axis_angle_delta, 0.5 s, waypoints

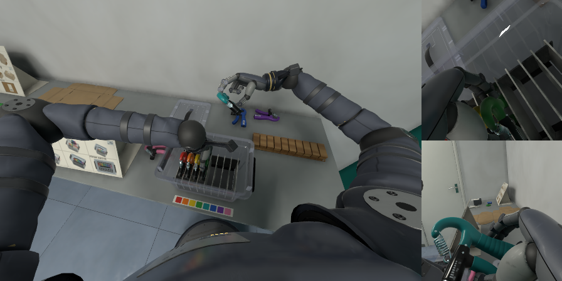R 506 -174 307, -29 77 -56, 70 57 42, 50, tips 15 13 124, 23 78 125, 7 79 125, -10 43 56, -22 42 51. L 376 -57 137, -24 12 -96, -86 43 27, 52, tips 15 -11 124, 24 -77 126, 6 -79 126, -10 -43 56, -22 -42 51. Base. Camera 122 -18 621, 57 -14 -81, -24 -97 0

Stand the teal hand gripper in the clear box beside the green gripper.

right position: 0.0 0.0 0.0; gripper: 3.5; thumb: 0.1 2.0 -0.3; index: -0.1 -0.9 -0.1; middle: 0.0 -1.1 -0.3; ring: 0.0 -0.1 0.0; little: 0.0 0.0 0.0
left position: 0.1 -0.1 -0.9; rotation: -0.46 -0.77 0.44 0.1; gripper: 3.8; thumb: 0.0 0.1 0.0; index: 0.0 0.1 0.0; middle: 0.0 0.1 0.0; ring: 0.0 0.0 0.0; little: 0.1 0.1 0.1
base: 0.0 0.0 -0.1
